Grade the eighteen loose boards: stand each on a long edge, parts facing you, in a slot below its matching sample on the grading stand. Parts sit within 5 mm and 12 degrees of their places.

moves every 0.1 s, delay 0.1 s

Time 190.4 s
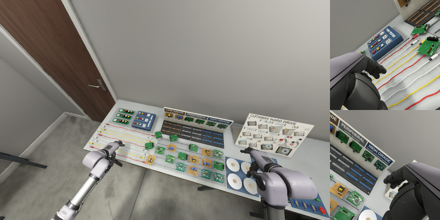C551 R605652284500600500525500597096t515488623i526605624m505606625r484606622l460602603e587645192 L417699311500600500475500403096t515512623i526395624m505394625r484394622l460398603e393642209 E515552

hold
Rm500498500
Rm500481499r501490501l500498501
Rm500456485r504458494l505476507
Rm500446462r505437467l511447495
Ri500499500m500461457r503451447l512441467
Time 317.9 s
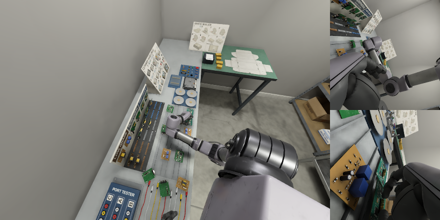C557 R547693351559580490533487593010t514527609i522561610m505544566r488542559l472540553e571651279 L513640209592478532528481406096t515512623i526395624m505394625r484394622l460398603e525622110 E443557

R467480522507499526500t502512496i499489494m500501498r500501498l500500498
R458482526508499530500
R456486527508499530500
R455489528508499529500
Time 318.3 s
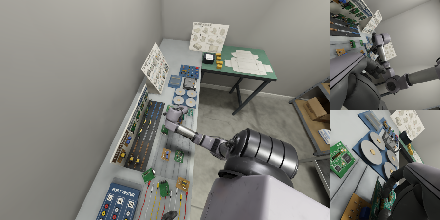C557 R531685362523597500536491593011t514528609i522561610m505545564r488543556l472540551e574649286 L513640209592478532528481406096t515512623i526395624m505394625r484394622l460398603e525622110 E443557

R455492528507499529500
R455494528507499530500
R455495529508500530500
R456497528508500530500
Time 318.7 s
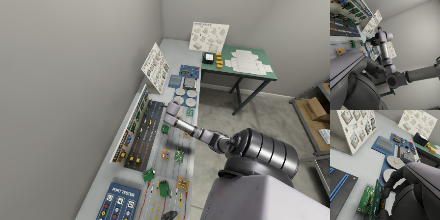C557 R509682374480597511537497593011t514528609i522561610m505545564r488543556l472540551e573647293 L513640209592478532528481406096t515512623i526395624m505394625r484394622l460398603e525622110 E443557

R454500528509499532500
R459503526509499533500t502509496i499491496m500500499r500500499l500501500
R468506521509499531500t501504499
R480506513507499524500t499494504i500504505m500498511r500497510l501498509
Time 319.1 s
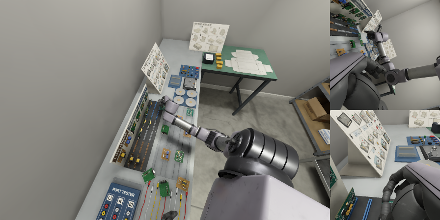C557 R489681387438575522536503593000t516539605i521550605m505545563r488543556l472540551e569646296 L513640209592478532528481406096t515512623i526395624m505394625r484394622l460398603e525622110 E443557

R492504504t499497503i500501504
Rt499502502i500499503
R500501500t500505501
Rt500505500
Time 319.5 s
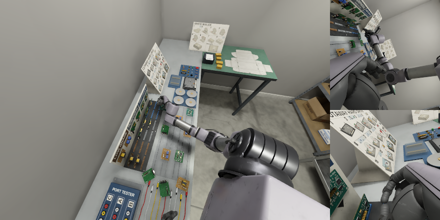C557 R485682389427564524535505594000t515538608i521551610m505543574r489540566l473538560e568647295 L513640209592478532528481406096t515512623i526395624m505394625r484394622l460398603e525622110 E443557

R503495498499500496500t500498500i500505500
R509482493496501486500t500494500i501509500
R517475486493501475500t500491500i501511500
R525480477491501466500t500489501i501511500
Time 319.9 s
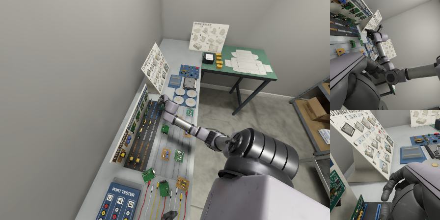C557 R488677387437575522537503593000t515535609i522557610m505543574r489540566l473538560e568646296 L513640209592478532528481406096t515512623i526395624m505394625r484394622l460398603e525622110 E443557

R533488470489501459500t500489500i501511500
R536494467488502457500t500492500
R536497467487502456500
R535501468487502456500
